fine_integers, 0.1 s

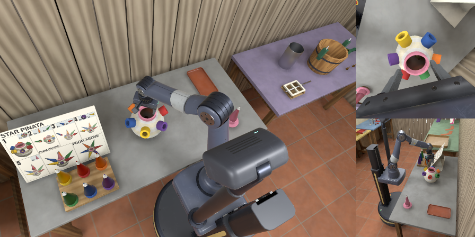R 491 176 254, 12 -3 -99, 64 77 5, 76. Base. Camera -103 433 1275, 41 -32 -86, -45 -89 12
49053,17647,25435,10311,28362,163,7618,0,0,0

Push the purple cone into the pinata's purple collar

46326,19920,25344,13211,25812,819,7618,11,10,-4
